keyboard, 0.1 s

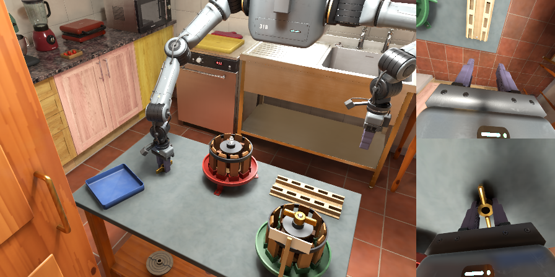R -197 916 1073, 0 100 1, -77 0 64, 31. L 552 629 880, 0 100 0, 48 0 88, 51. Base. Camera 1731, 0 58 82, 100 0 0

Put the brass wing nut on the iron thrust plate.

R> d4 r18 s1 e1 x31
